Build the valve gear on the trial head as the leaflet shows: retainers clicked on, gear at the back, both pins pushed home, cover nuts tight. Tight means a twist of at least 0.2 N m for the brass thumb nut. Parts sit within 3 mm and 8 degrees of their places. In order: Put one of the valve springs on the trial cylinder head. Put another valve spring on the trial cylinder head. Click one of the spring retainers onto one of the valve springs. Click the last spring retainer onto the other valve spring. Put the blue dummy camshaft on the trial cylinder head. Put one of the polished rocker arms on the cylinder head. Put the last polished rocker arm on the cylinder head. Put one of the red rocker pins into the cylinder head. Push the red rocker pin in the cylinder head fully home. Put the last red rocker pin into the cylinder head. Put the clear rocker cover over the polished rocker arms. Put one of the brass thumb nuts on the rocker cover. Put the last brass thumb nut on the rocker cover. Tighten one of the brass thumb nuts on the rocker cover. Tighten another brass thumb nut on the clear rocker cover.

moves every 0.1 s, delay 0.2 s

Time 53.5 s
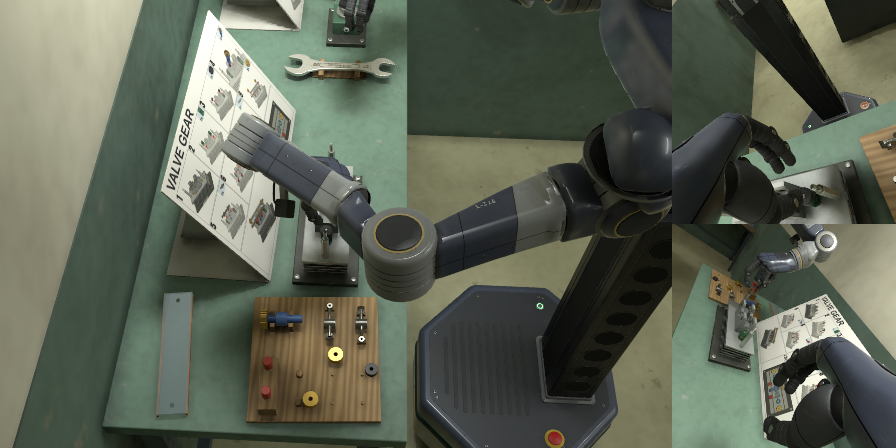C556 R511749535488596473460471413032t515524624i524570625m506570625r490540566l479539559e591743561 L499764427499600500407499465025t515473624i523434625m506434625r491460562l478460557e525702367

L514513459500468499500r499500502
L514518459500468500500l501500501e542512451
L514520460500468500500r500500502e547509455
L513520461500468500500e548509462
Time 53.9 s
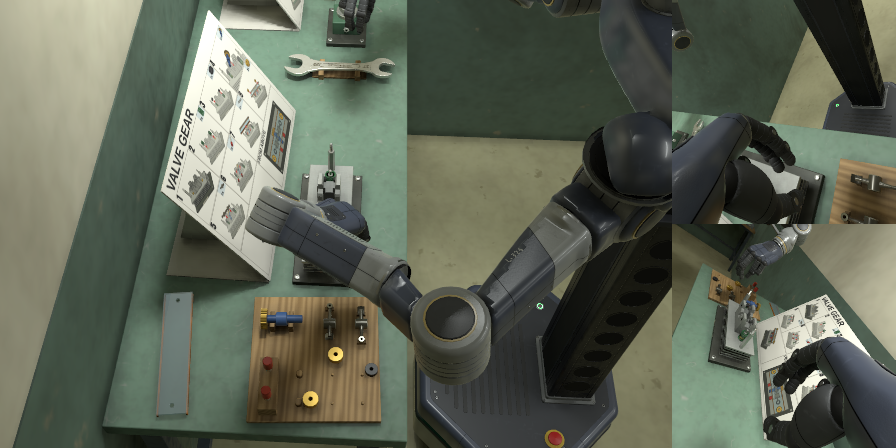C556 R511748535488596473460471413032t515524624i524570625m506570625r490540566l479539559e591743561 L505769410500600500435500424025t515473625i523434625m506433625r490460565l478460559e542706343

L513520461500468500500e551509467
L513520461501468500500e552508473
L513520462501468500500e554507478
L512519464500469500500
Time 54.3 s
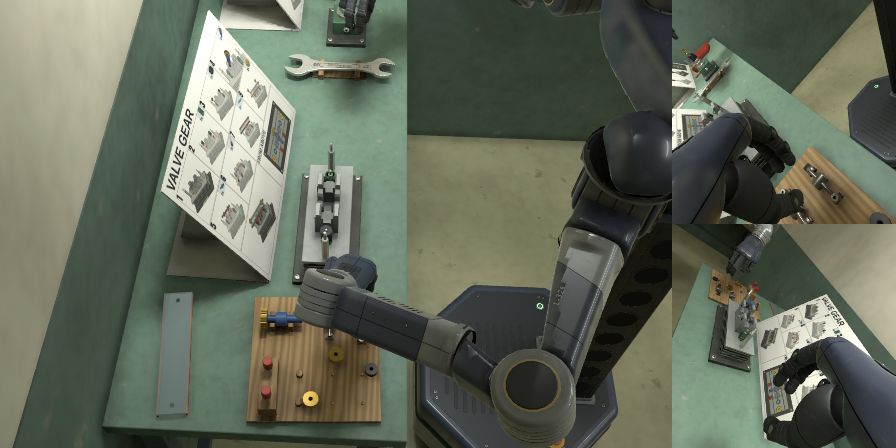C556 R511749535488596474460471413032t515524624i524570625m506570625r490540566l479539559e591743561 L511779392500600500480500402025t515473625i523434625m506433625r490460566l479460559e566709328

L510515470500475500500
L508510479500482500500
L504505489499490500500
hold
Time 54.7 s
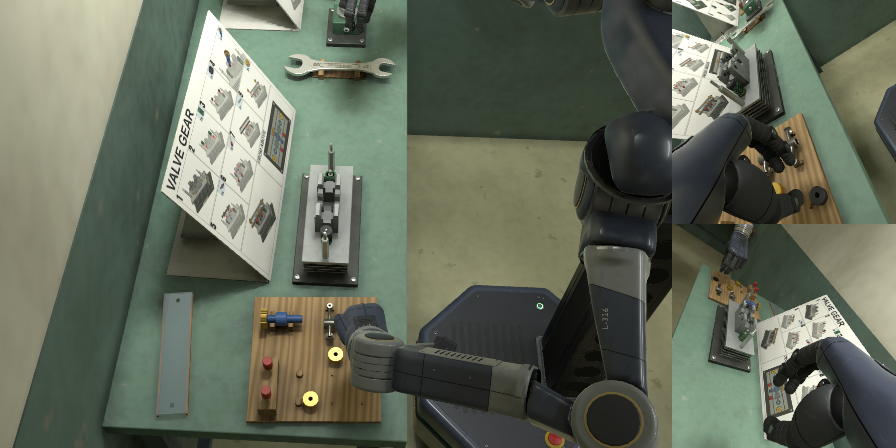C556 R511748535488596474460471413032t515524624i524570625m506570625r490540566l479539559e591743561 L516785380500600501516501401025t515473625i523434625m506433625r490460566l479460559e582712324

hold
L501500500
hold
hold
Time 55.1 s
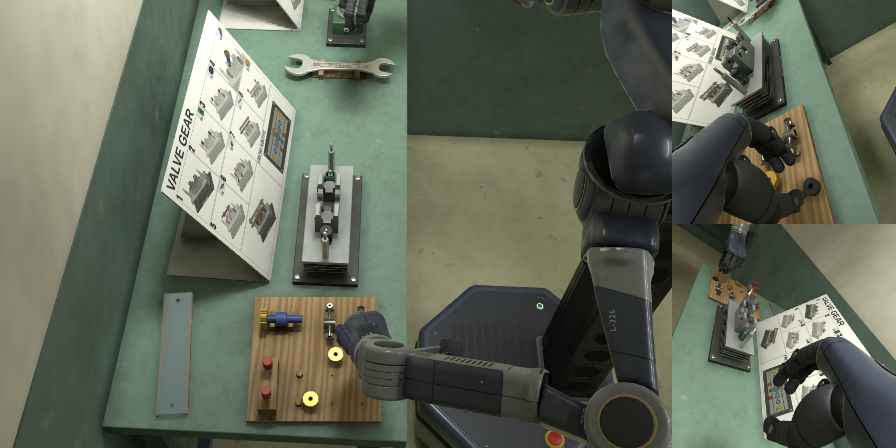C556 R511749535488596474460471413032t515524624i524570625m506570625r490540566l479539559e591743561 L516786378500600500522500402025t515473625i523434625m506433625r490460566l479460559e586712323

L502510500
L501521501e496511503
L501523501e495510503
L501520500
L501515499
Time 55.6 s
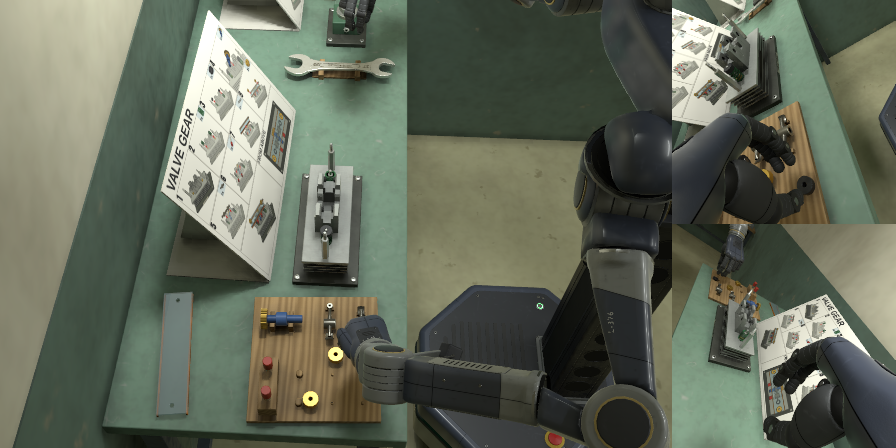C556 R511748535488596474460471413032t515524624i524570625m506570625r490540566l479539559e591743561 L516791379500600500522500402025t515473625i523434625m506433625r490460566l479460559e586715324

L501510500
L501505500
hold
hold
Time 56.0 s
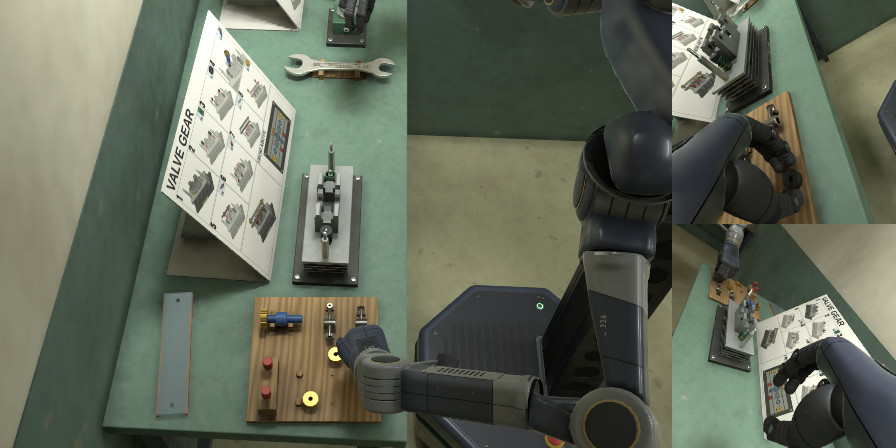C556 R511749535488596474460471413032t515524624i524570625m506570625r490540566l479539559e591743561 L516798378500600500522500402025t515473625i523434625m506433625r490460566l479460559e585719325

hold
Lt500494500i500504501m500505500
hold
Lt500494500i500505500m500505500
Lt500492499i500507499m500505500
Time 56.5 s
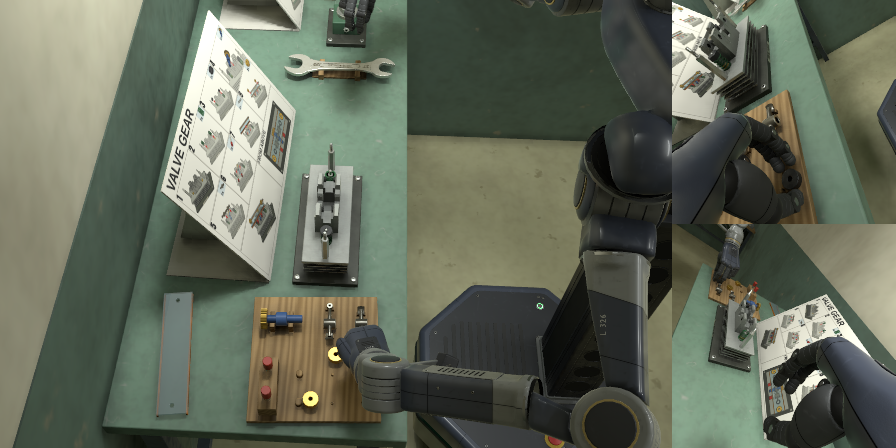C556 R511749535488596474460471413032t515524624i524570625m506570625r490540566l479539559e591743561 L516798378500600500522500402022t515472625i523436626m506436625r490460566l479460559e585718325

Lt500491499i500507500m500505500
Lt500495499i500502500m500501500
Lt500491498i500501499m500502499r500500499
Lt501488496i499502498m500503498r500500497l500500497
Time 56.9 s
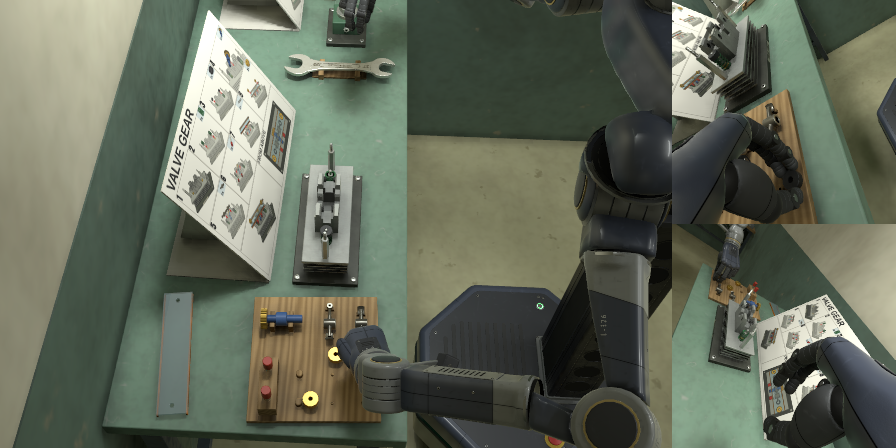C556 R511749535488596474460471413032t515524624i524570625m506570625r490540566l479539559e591743561 L516798378500600499522499402016t515471626i524441626m506440626r490460566l479460559e585718325

hold
Lt501487497i499504499m500504498r500500497
Lr500500497l500500498
Ll500500498
